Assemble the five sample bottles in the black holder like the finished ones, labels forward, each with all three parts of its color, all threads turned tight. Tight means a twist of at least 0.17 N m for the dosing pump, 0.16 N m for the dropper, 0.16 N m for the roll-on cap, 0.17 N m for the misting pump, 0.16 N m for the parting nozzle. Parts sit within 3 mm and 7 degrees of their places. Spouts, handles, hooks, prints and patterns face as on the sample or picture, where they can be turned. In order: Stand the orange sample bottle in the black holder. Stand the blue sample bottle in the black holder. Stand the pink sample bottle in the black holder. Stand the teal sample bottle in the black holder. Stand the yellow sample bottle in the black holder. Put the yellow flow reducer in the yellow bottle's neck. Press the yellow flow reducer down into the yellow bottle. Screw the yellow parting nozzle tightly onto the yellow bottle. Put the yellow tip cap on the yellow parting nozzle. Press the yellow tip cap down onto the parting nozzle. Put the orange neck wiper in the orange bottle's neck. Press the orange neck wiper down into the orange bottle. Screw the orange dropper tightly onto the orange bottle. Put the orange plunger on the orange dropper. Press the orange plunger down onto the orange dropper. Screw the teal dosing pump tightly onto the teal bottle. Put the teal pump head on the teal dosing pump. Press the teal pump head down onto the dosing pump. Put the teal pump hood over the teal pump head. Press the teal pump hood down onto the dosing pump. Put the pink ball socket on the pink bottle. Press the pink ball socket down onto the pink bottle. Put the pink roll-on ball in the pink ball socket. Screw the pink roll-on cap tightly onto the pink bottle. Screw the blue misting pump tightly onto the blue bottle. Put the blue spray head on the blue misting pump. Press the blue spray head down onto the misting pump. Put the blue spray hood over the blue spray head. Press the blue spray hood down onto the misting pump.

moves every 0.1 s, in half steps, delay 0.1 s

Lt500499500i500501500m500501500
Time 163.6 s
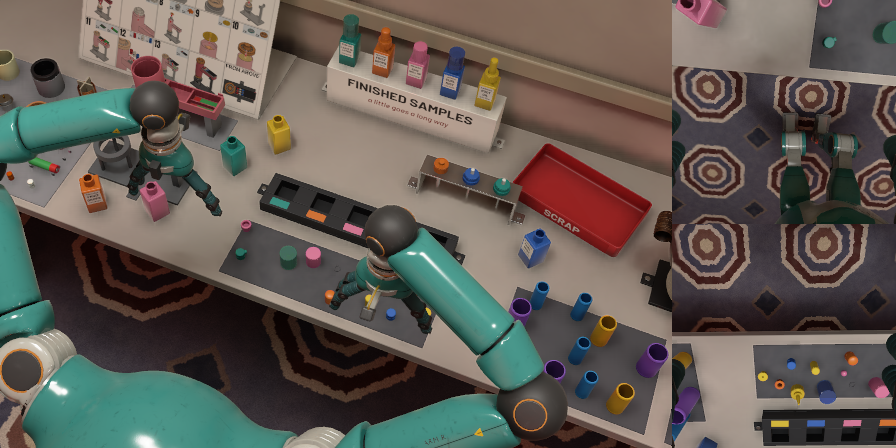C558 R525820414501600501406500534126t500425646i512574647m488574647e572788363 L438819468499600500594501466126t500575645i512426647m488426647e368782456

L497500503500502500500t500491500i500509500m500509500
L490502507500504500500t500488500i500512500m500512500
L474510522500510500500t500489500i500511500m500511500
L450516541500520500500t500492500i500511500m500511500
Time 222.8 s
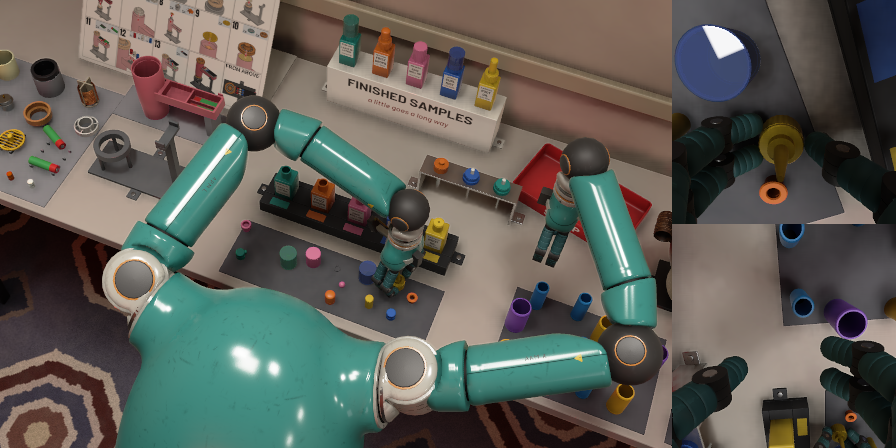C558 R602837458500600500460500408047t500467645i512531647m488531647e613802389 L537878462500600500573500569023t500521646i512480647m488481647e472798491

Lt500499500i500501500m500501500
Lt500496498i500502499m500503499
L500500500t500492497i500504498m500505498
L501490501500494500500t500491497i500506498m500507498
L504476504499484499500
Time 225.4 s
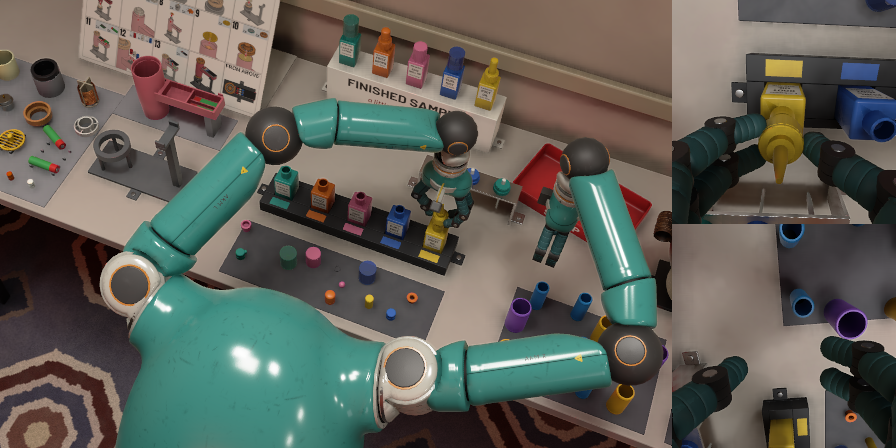C558 R602837458500600500460500408047t500467645i512531647m488531647e613802389 L555852483500600501404500529021t500519645i512481646m488482647e481786476

L499508499501468499500
L500512500501484501500
L501514499500494500500
L501514499
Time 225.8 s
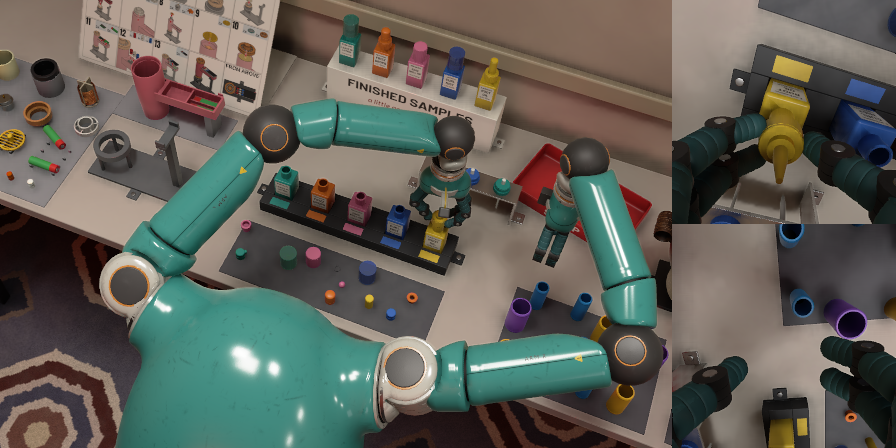C558 R602837458500600500460500408047t500467645i512531647m488531647e613802389 L555854483500600502401500513021t500519645i512481646m488482647e481786475

L500510500500500500500
L499506501
L500504500
hold
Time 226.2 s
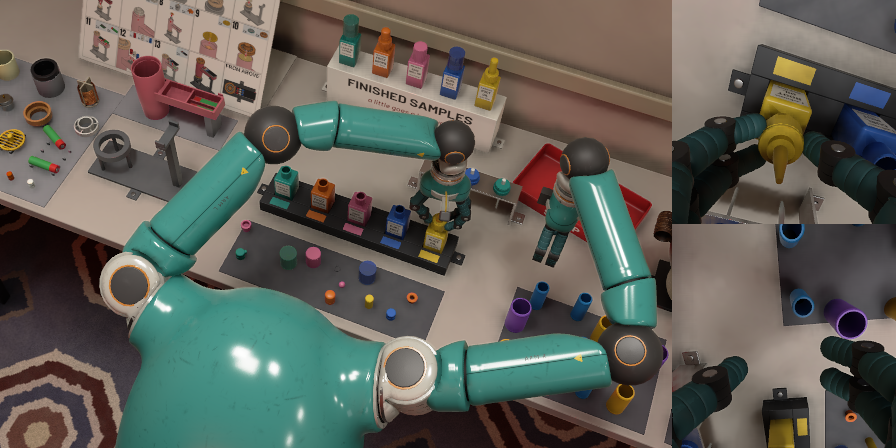C558 R602837458500600500460500408047t500467645i512531647m488531647e613802389 L555856483501600502401501513021t500519645i512481646m488482647e481786475

hold
L500502500500514500500t500490497i500507498m500508497
L500502500500534500500t500485495i500511497m500512496
L499502501500568500500t500485494i500512496
L499502501500598500500t500485494m500513495
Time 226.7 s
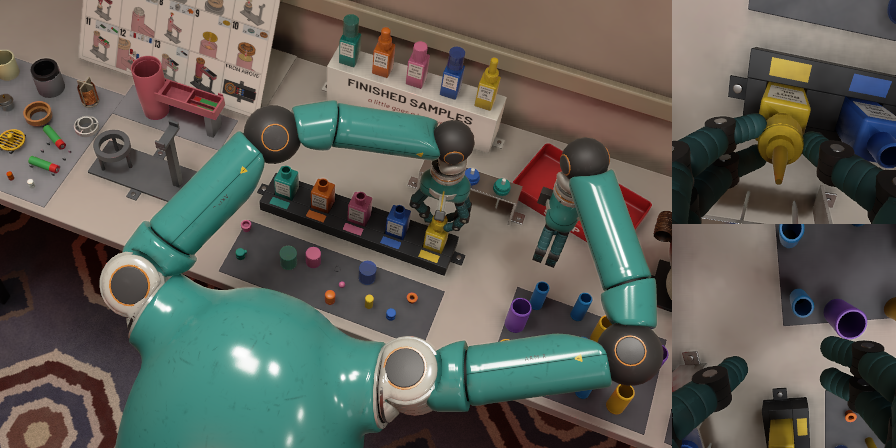C558 R602837458500600500460500408047t500467645i512531647m488531647e613802389 L555856483501600501412501548020t500518645i512481646m488482646e480788477

L501502501500612500500
L501502501501618499500
L499502501501620499500
L499502501501620501500
